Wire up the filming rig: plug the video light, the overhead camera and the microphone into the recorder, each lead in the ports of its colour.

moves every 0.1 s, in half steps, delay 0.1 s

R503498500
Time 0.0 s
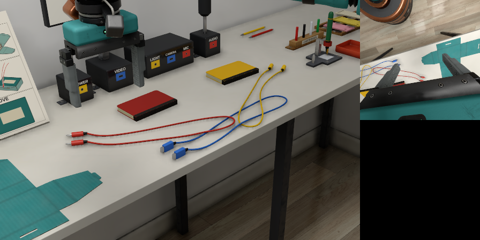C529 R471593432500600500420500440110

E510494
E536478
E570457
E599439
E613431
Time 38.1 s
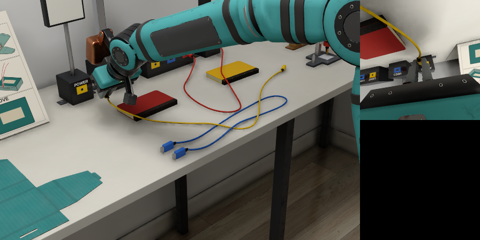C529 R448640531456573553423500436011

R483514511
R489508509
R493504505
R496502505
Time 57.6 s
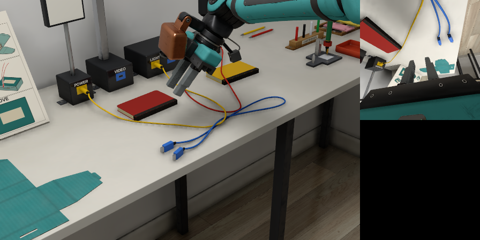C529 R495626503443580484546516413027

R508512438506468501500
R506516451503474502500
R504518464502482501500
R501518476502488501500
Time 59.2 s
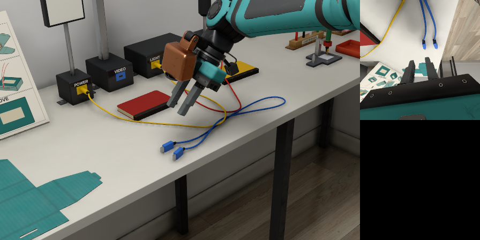C529 R496632490446580474565520426027

hold
R498508493505500504491
R498520487509500508500
R493538478515498513500
R491552471521498518500
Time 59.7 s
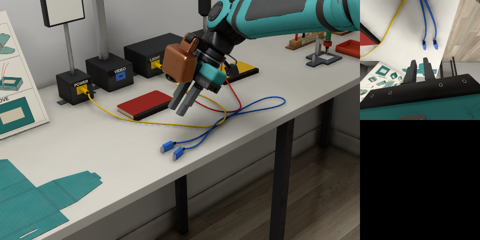C529 R496633490445580476564522427018

R488562468524496521500
R490564467525498523500
R491554471522498520500
R492542476516498515500
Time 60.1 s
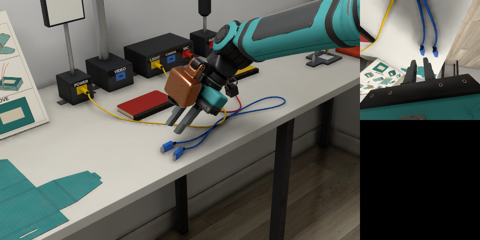C529 R494643485437576484562538431018

R495532485510498509500
R498524493
R497516500501500501500
R495510506
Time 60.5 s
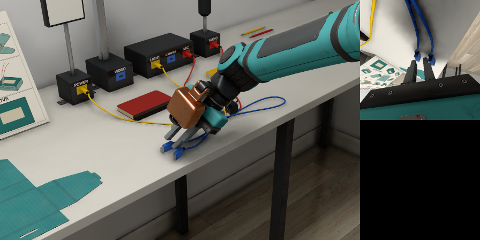C529 R493649482432572489560547435017

R492508509
R491504510
R489504509499500499500
R490506507494500495500
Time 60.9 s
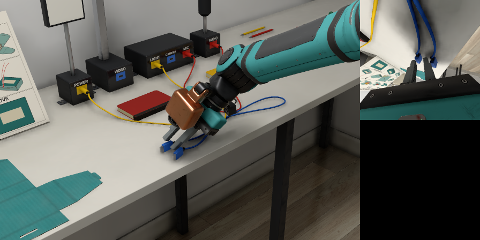C529 R492650484431572490560547435019

R492506506485500486500
R493504505475500477500
R495504506469500469500
R493504507465500465500
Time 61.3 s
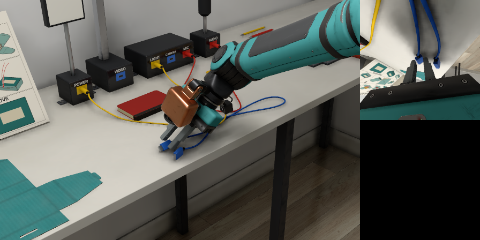C529 R491650485435575485562540432019

R495506506465500465500
R495508506465500467500
R496510504471500473500
R497512503478500480500
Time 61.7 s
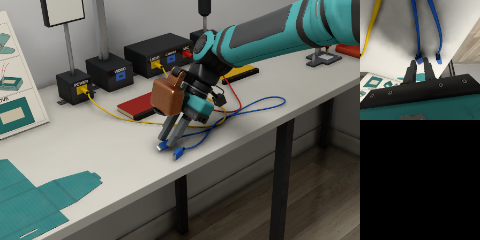C529 R490651486450581469567514427019

R500506500487500488500
R501500499
hold
hold
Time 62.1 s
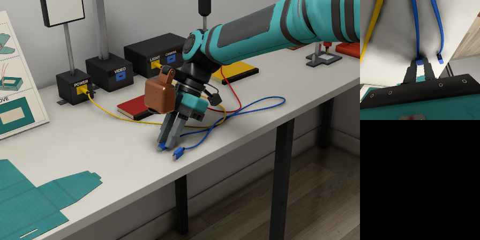C529 R489653487458582461568500427018

R501486501500500500491
R503468503500502500491
R506438514500506500491
R510416531500514500500
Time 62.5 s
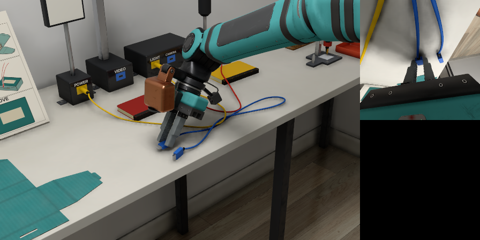C529 R489651487458582461568500426017

R514408556500526500500
R518418580500536500500
R520436596502546501500
R519456603502548501500
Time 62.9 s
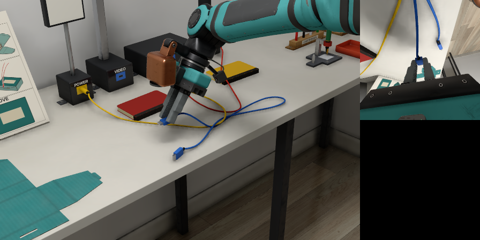C529 R491638494454582466559499419017

R519470604502550501500
R520476603502550501500
R521480604500552500500
R520482603503552499500
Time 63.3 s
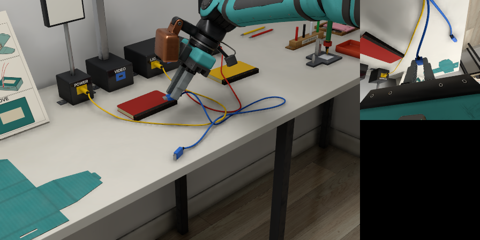C529 R494632512446582480534499406017

R520486604502552499500
R520488602502550500500
R523488602502550500500
R524490602502550500500
